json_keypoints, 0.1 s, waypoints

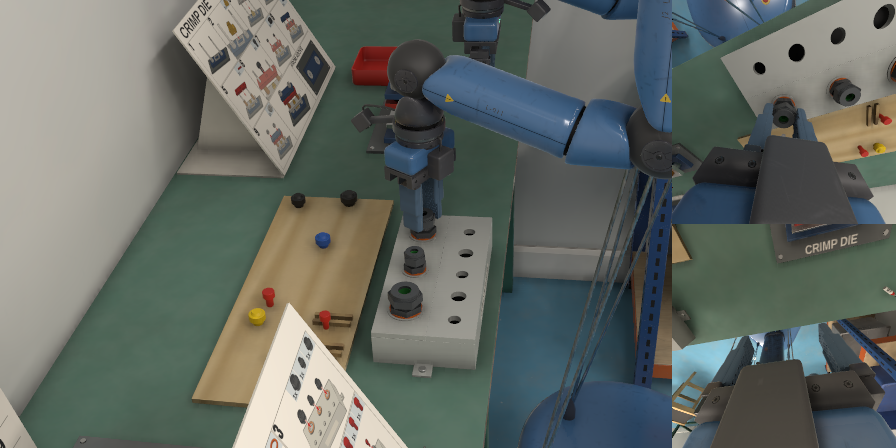R 315 -159 130, 0 0 -100, 0 -100 0, 94. L 372 142 75, 0 0 -100, 52 86 0, 31. Base. Camera 181 1307 857, 22 -80 -55, -97 -21 -8
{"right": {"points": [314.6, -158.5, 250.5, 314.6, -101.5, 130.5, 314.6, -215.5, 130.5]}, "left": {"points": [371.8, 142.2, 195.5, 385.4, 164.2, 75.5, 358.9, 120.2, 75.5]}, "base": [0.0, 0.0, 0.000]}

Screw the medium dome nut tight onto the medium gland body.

{"right": {"points": [314.9, -158.7, 249.6, 314.9, -101.7, 129.6, 314.9, -215.7, 129.6]}, "left": {"points": [372.1, 142.3, 194.3, 381.7, 146.4, 74.3, 362.8, 137.9, 74.3]}, "base": [0.0, -0.2, 0.000]}
